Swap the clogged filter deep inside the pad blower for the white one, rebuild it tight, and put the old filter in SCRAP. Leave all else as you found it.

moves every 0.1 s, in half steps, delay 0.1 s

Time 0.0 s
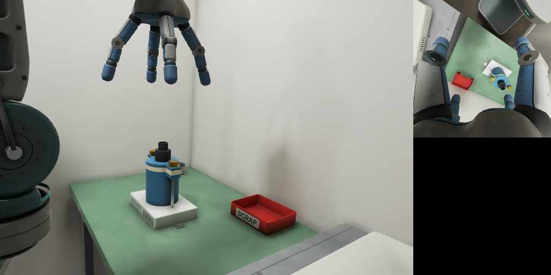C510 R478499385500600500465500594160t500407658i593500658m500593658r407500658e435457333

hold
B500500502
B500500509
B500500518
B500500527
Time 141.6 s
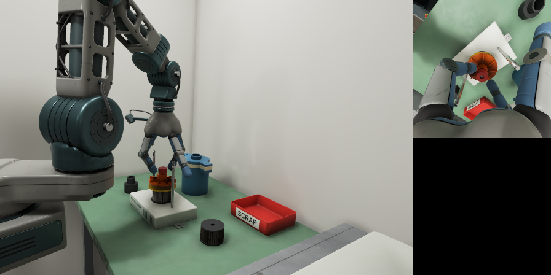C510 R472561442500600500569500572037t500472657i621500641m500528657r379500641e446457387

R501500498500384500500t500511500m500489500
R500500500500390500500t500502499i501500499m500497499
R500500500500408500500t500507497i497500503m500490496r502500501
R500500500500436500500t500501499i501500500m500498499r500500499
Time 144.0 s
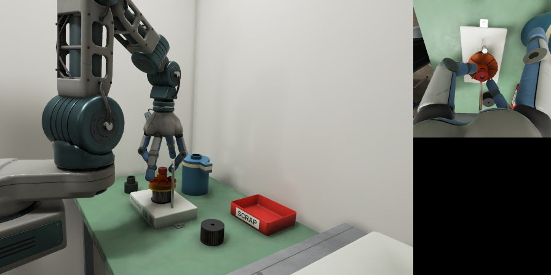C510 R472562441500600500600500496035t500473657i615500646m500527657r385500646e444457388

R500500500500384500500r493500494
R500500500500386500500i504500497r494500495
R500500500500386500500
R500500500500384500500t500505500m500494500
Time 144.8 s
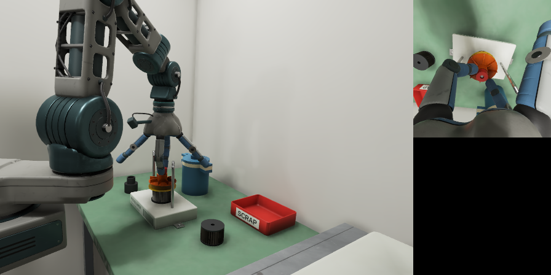C510 R472562441500600500494500600027t500476656i623500639m500523656r377500639e447457386

R500500500500488500500i501500499m500498501
R500500500500536500500t500504500m500496500
R500500500500578500500t500505498i499500501m500493497r501500501
R500500500500604500500t500509496i496500504m500487494r504500504
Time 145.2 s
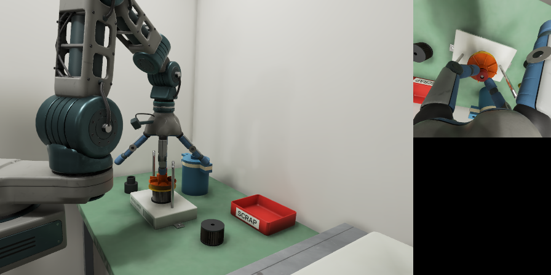C510 R472562441500600500496500600021t500480658i624500638m500520657r376500638e447458386

R500500500500614500500t500512493i493500506m500482490r507500506e499500502
R500500500500616500500t500511494i493500506r507500506
R500500500500616500500t500511494i493500505r507500506
R499498502500616500500t500511495i493500505r507500505
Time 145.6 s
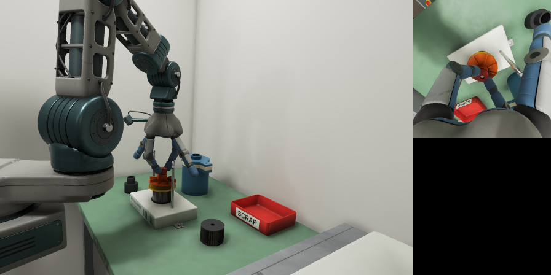C510 R472562441500600500571500571018t500482657i618500644m500518657r382500643e446457387

R500498500500616500500i493500505r507500505
R500498500500614500500i493500505r507500505
R500498500500614500500i493500505r507500505
R500498500502612501500t500508496i496500503m500487494r505500503e495500502
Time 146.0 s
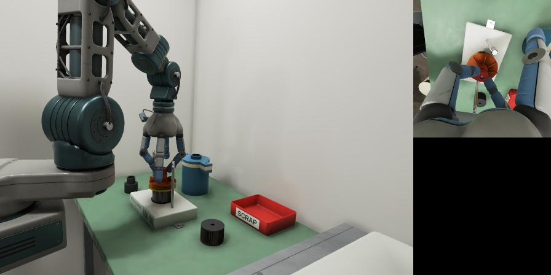C510 R472562441500600500600500494018t500482657i610500649m500518657r390500649e444457388

R500498500502592501500t500503499i501500499m500496498r499500499
R500498500500566500500t500499500i504500497m500501500r496500497
R499500502500536500500t500497500m500503500
R500500500t500495500i503500498m500505500r497500498
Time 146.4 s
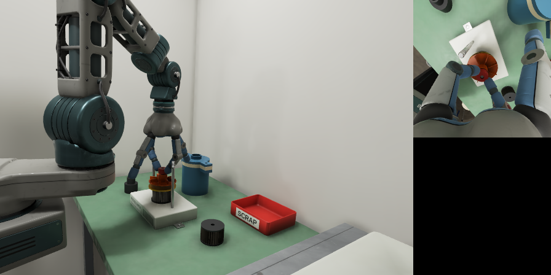C510 R472562442500600500579500439021t500480657i609500649m500520657r390500650e443457389

R501500498500502500500t500492500i507500495m500507500r492500495
Ri510500493m500507500r490500492
Ri510500492m500504500r490500492
R500500500500496500500i508500494r493500494
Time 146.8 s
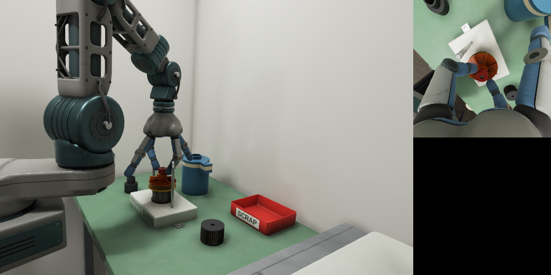C510 R472562441500600500577500437035t500473657i617500644m500527657r382500644e443457389

R500500500500476500500i505500496r496500496
R500500500500450500500r497500497
R500500500500420500500i502500498
R500500500500398500500
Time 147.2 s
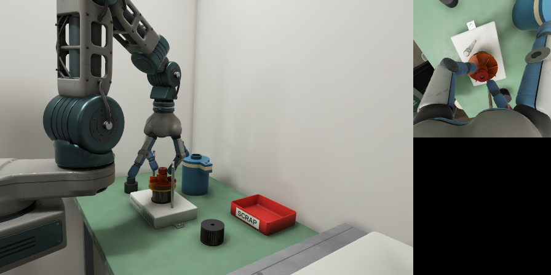C510 R472562441500600500591500458037t500472657i623500639m500528657r377500639e443457389

R500500500500388500500
R500498500500384500500
R500498500500384500500
R500500500500386500500
